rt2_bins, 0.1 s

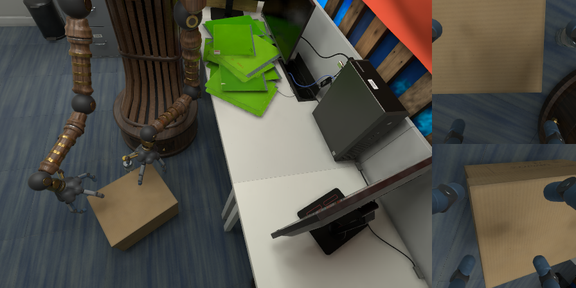R 697 -236 317, -14 31 -94, 14 95 29, 139, tips 0 -79 179, 80 0 179, 0 79 179, -79 0 179. L 516 36 323, 16 -15 -97, -15 -98 13, 195, tips 0 110 179, 110 0 179, 1 -106 180, -109 0 179. Camera 1097 342 1541, -53 6 -84, -3 100 9

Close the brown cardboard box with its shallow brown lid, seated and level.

0 126 127 132 128 128 128 73 128 128 128 128 128 128 128 128 128 128 128 128 126 127 132 128 128 128 0 128 128 128 128 128 128 128 128 128 128 128 128
